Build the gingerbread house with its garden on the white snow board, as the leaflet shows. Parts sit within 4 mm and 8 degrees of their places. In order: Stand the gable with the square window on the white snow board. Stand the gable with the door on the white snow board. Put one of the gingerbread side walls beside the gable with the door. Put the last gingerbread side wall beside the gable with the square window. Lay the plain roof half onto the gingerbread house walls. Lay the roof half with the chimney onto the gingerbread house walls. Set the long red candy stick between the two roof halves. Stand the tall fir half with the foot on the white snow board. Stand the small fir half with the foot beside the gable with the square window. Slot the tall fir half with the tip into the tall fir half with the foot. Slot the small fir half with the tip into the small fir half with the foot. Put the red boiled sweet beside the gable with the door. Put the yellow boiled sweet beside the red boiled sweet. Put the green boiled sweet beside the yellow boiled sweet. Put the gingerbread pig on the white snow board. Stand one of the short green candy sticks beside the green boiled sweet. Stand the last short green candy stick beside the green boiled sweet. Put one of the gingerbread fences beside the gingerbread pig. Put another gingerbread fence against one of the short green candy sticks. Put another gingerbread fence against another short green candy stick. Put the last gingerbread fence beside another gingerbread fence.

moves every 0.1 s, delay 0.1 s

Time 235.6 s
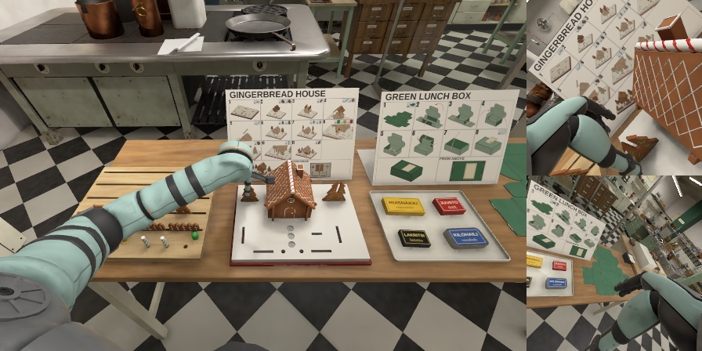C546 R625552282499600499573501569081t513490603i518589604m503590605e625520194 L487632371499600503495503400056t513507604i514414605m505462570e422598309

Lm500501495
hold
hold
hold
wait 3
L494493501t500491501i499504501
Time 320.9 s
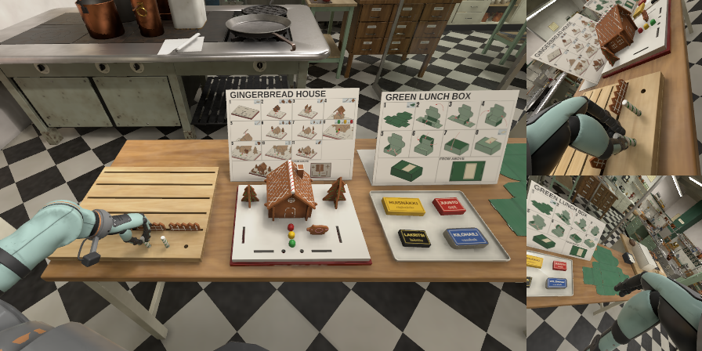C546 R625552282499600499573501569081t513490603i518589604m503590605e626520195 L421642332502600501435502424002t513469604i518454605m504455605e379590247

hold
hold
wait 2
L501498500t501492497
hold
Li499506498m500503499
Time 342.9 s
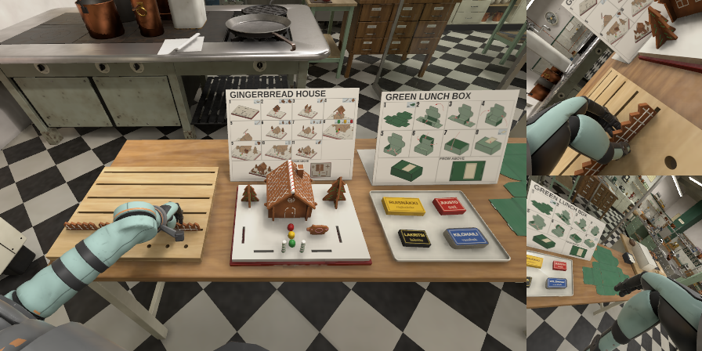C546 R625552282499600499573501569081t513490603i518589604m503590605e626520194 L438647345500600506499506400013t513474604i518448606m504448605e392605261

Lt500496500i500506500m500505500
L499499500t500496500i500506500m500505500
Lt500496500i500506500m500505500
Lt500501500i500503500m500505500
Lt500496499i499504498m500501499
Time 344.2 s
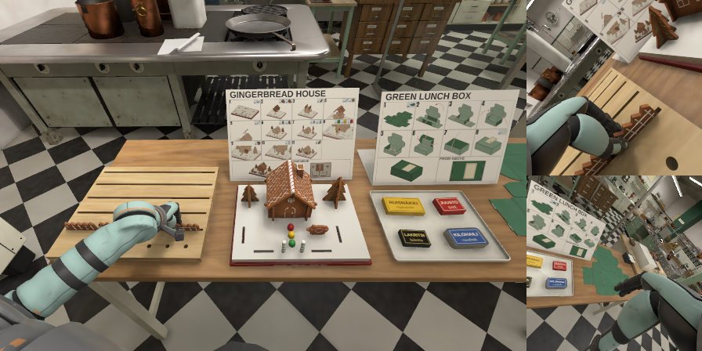C546 R625552282499600499573501569081t513490603i518589604m503590605e626520194 L438647346500600506499506400002t513470604i517456606m504455605e392605261

L501477498
L509476496500504500500
L519479494500508500500
L531484492500512500500
L539487489500516500500
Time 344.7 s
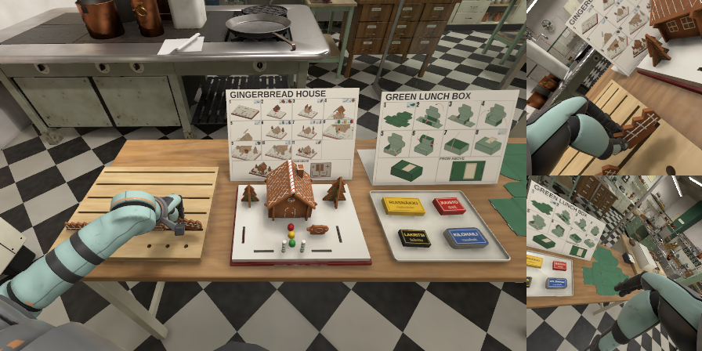C546 R625552282499600499573501569081t513490603i518589604m503590605e626520195 L447637343500600506487506401002t512470604i517457606m504455605e391603266

L542488488500518499500
L543488488500518499500
L544488489500518500500
L544488491500518500500
L543488492499518499500
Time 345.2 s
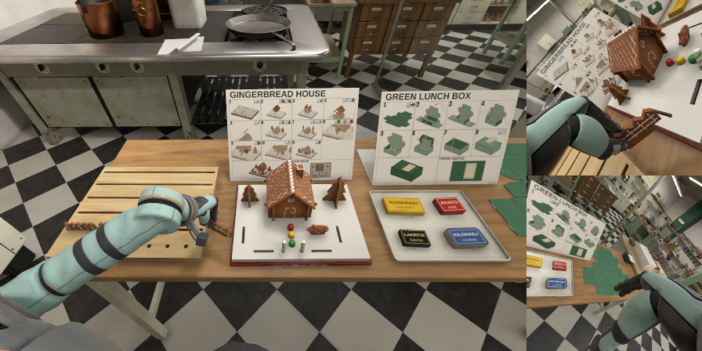C546 R625552282499600499573501569081t513490603i518589604m503590605e626520195 L471631338502600506455506411002t512470604i517457606m504455605e397605277

L543488494499518499500
L544488497500518499500
L544487498500518499500
L544487500499518499500
L544488502500518499500
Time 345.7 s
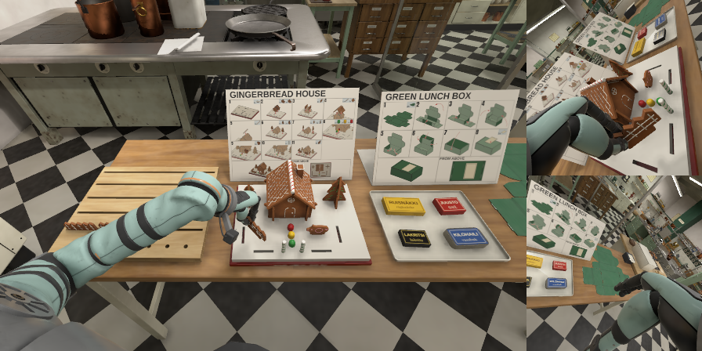C546 R625552282499600499573501569081t513490603i518589604m503590605e625520194 L495625336504600504428505431002t512470604i517457606m504455605e410605294

L544488504500518499500
L544487506500518499500
L544487508500518499500
L544488508500518499500e540492523
L544488508500518499500t503488496i500504497m500501499e541491520
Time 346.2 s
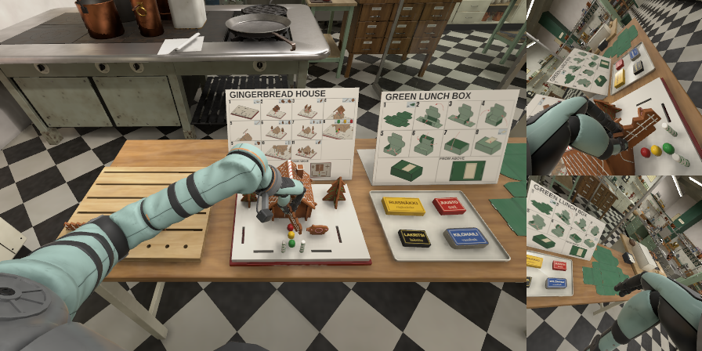C546 R625552282499600499573501569081t513490603i518589604m503590605e625520194 L520619340505600503409505460002t512470604i517457606m504455605e430601310

L544488508500517499500e542488518
L542492508500517499500e542488514
L540498507500517499500
L536509506501515499500
L531520506501512499500
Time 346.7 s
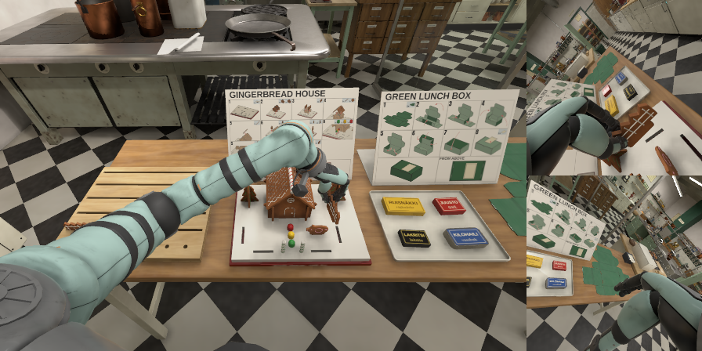C546 R625552282499600499573501569081t513490603i518589604m503590605e625520194 L542618344505600501401505491002t513468604i518454605m504453605e452595316

L521528504500508499500t502491497i499508497m500504498
L512532502500505499500
L505532501501503499500
L501529500
L499521500
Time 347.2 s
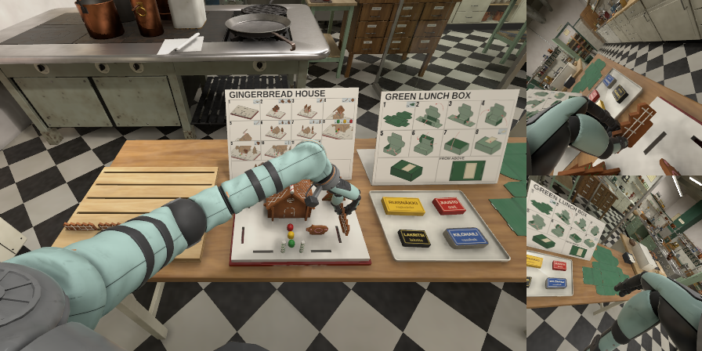C546 R625552282499600499573501569081t513490603i518589604m503590605e625520194 L549635346506600500400506500002t513468604i517454605m503454605e460599313

L499513499
L499506499
hold
hold
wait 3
L498498499
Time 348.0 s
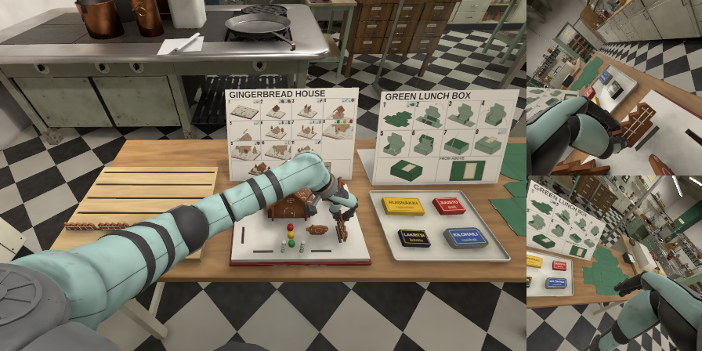C546 R625552282499600499573501569081t513490603i518589604m503590605e625520194 L550639346506600500400506500002t513468604i517454605m503454605e461600311

hold
hold
hold
L499500500
L499502500501500501500
L499503499t500491497m500502499
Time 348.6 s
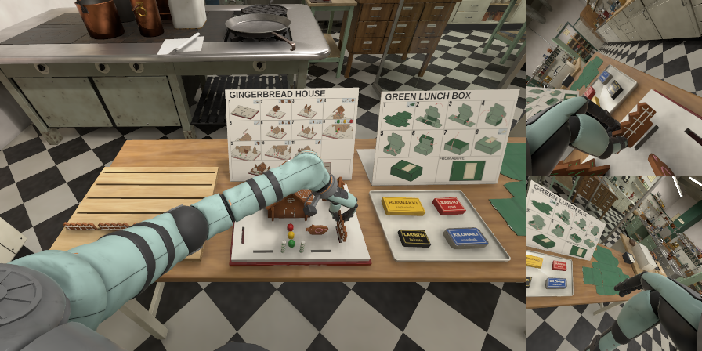C546 R625552282499600499573501569081t513490603i518589604m503590605e625520194 L549640346506600501400506500002t513468604i517454605m503454605e461600311

L499504499502501501500
L499504499502501501500
L499504499501500501500
L499504499
L499504499
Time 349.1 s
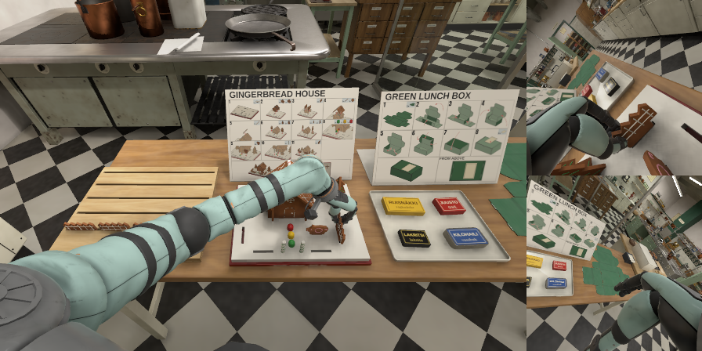C546 R625552282499600499573501569081t513490603i518589604m503590605e625520194 L550643346504600503400504501002t512468604i517455605m503453605e462600311

L499504499
L499504499
L498504499
L498504500
L499503500
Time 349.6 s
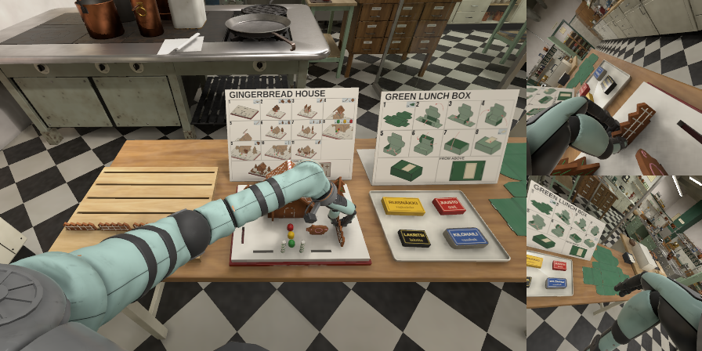C546 R625552282499600499573501569081t513490603i518589604m503590605e625520194 L549646346504600503400504501002t512468604i517454605m503454605e462601310

L499501499
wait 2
Lt501494498i500506498m500502500
Lt500498500i500502500m500501500
Lt500501500i500499500m500499500
Lt500501500i500499500m500498500
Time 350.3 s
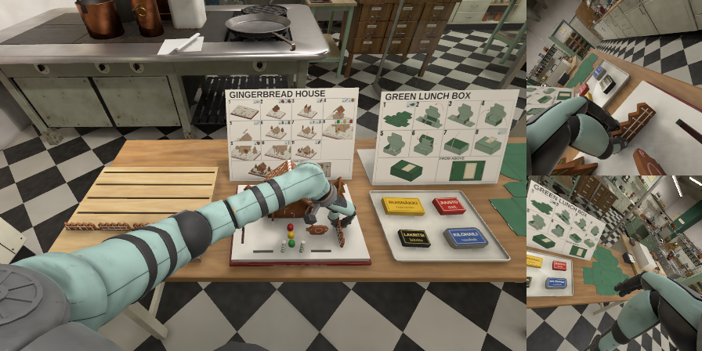C546 R625552282499600499573501569081t513490603i518589604m503590605e625520194 L550647346504600503400504501003t512469604i517454606m503453605e462601310

Lt500502500i500498500m500497500
Lt500502500i500497500m500497500
Lt500503500
Lt500502500i500496500m500498500
Lm500498500
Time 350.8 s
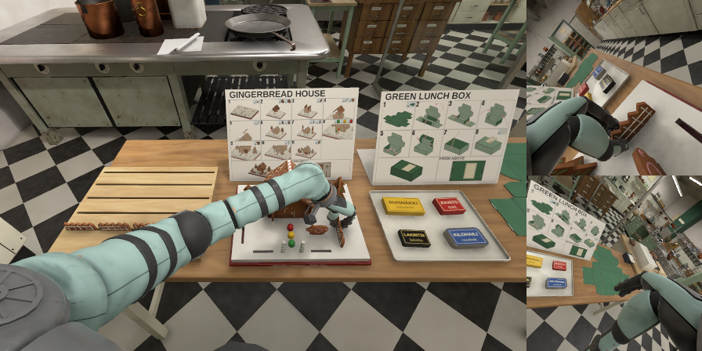C546 R625552282499600499573501569081t513490603i518589604m503590605e625520194 L550647346504600503400504501010t512472604i517450606m503450605e462601309

Lt501501500
hold
hold
L499496500
L499485500t500504500i500497499m500496500
L498472499
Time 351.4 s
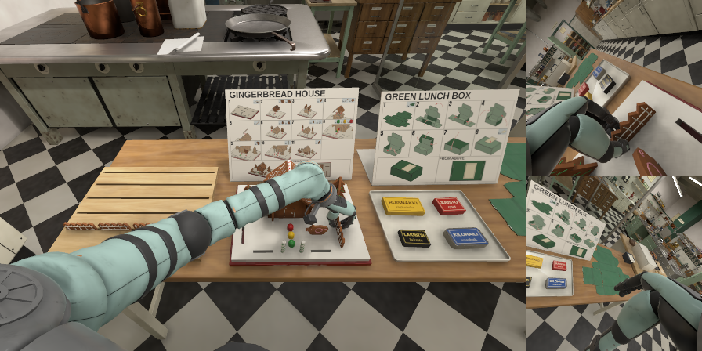C546 R625552282499600499573501569081t513490603i518589604m503590605e625520194 L550646346504600503400504501013t513474604i517448606m503448605e462601310

L493466498500498500500i500497500
L485467497500495500500
L471473494500491499500
L458481491499487499500e459510495
L451490490499484500500e454513489
